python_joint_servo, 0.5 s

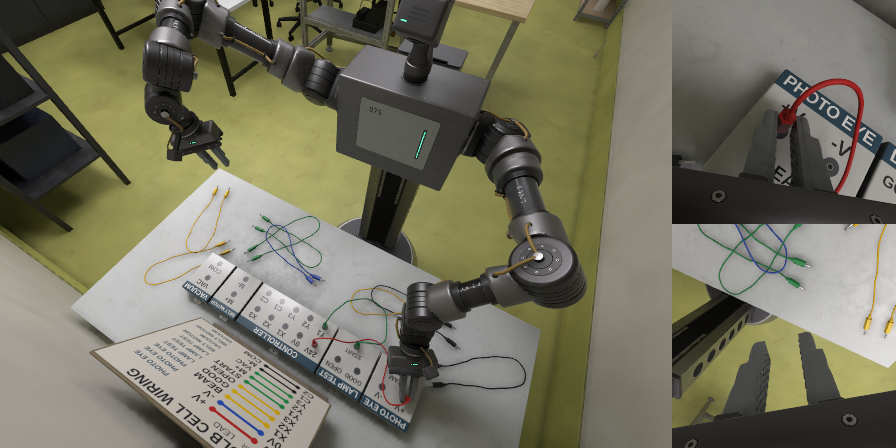R joints 146 53 -135 110 -81 45 105, 406 -396 332, -19 21 -96, 50 -82 -27, 26. L joints 101 22 -136 97 -52 -39 -173, 660 298 90, 65 27 -71, 39 -92 0, 13. Torso joints 738. Base. Camera 787 137 946, -49 -22 -84, -45 89 3
right.servo_j([2.540, 0.930, -2.363, 1.920, -1.415, 0.786, 1.837])
right.gripper.move(0.026)
left.servo_j([1.759, 0.388, -2.373, 1.698, -0.915, -0.688, -3.015])
left.gripper.move(0.013)
torso.move(0.738)
base.move(0.000, 0.000, 0.000)

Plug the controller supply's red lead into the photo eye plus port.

right.servo_j([2.538, 0.928, -2.364, 1.917, -1.415, 0.786, 1.836])
left.servo_j([1.736, 0.377, -2.390, 1.674, -0.884, -0.696, -3.023])
left.gripper.move(0.000)
